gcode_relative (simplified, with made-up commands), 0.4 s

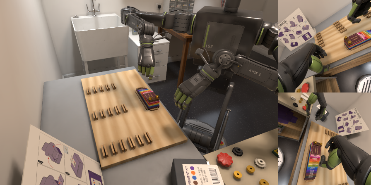R 359 -253 160, -1 0 -100, 87 49 -1, 17, tips 17 24 107, 17 69 108, 7 44 74, -10 41 66, -21 39 59. L 437 -56 143, -9 -11 -99, -80 61 0, 35, tips 15 -22 125, 21 -71 125, 4 -72 126, -12 -73 122, -27 -75 109. Base. Camera 1046 66 618, -71 -39 -59, -48 88 0

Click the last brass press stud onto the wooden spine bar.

M2
